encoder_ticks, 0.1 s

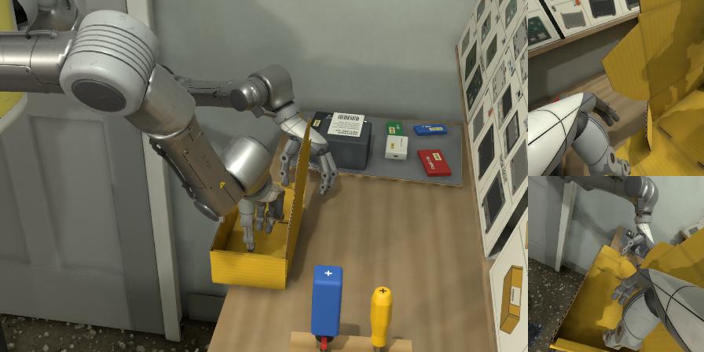R joints 98 30 -133 94 25 5 74, 595 53 81, -3 -9 -100, 21 97 -9, 54, tips 13 17 134, 26 87 135, 7 87 135, -11 44 72. L joints 22 37 -21 102 41 -68 27, 653 296 46, -7 -26 -96, -98 17 3, 70, tips 12 -8 134, 26 -94 136, 7 -94 136, -11 -44 72. Torso joints 822. Base. Camera 809 -995 880, -16 83 -53, 98 18 -1
3163,2384,535,3118,2333,2104,2886,54,13,17,134,26,87,135,7,87,135,-11,44,72,2293,2464,1804,3208,2515,1274,2354,70,12,-8,134,26,-94,136,7,-94,136,-11,-44,72,822,0,0,2048

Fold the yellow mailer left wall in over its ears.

3137,2405,566,3123,2317,2095,2870,55,13,15,134,26,87,135,7,88,135,-11,43,72,2291,2465,1806,3210,2516,1274,2353,70,12,-8,134,26,-94,136,7,-94,136,-11,-44,72,823,0,0,2048
